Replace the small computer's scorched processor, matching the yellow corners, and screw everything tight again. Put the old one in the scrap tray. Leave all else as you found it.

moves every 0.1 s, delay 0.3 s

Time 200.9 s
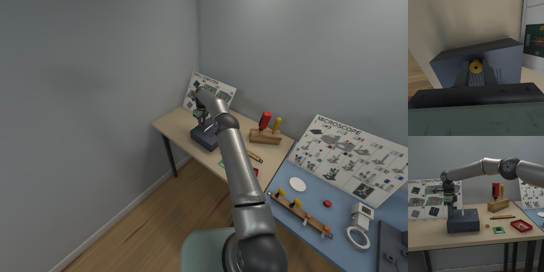C546 R496663439500600500583500556025e520591353 E495546

R501500500500558500500
R501500500500558500500
R501500500500558500500
R501500500500558500500
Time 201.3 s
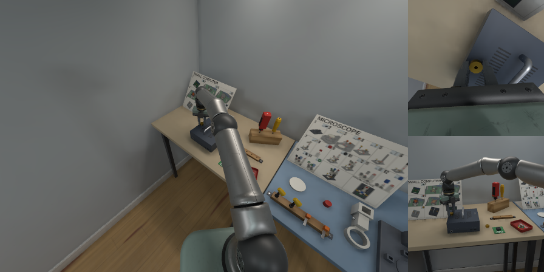C546 R496663439500600500596500471025e518590352 E495546

R501500500500559500500
R501500500500559500500
R500500500500558500500
R500500500500556500500
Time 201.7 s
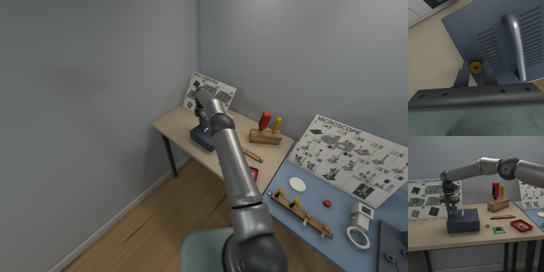C546 R497663439500600500537500407025e515590352 E495546

R500500500500548500500
R500500500500535500510
R500500500500506500500
R500500500500477500500
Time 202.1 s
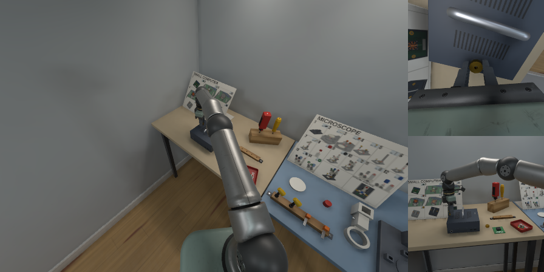C546 R496663439500600500454500411025e513590352 E495546

R500500500500457500500
R500500500500446500500
R500500500500442500500
R500500500500442500500
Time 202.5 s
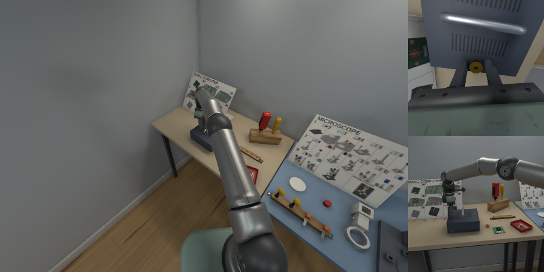C546 R496663439500600500458500409035e513590351 E495546

R500500500500442500500
R500500500500442500500
R500500500500442500500
R500500500500442500500
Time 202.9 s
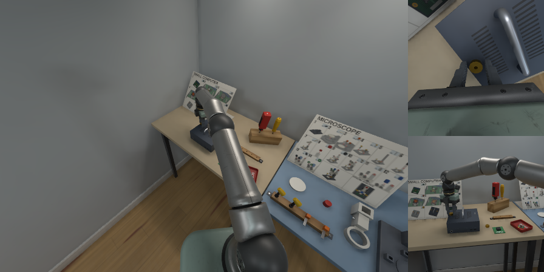C546 R497663439500600500543500410035e515590352 E495546

R500500500500442500500
R500501500500442500500e509502502
R500501500500442500500
R501500500500442500500
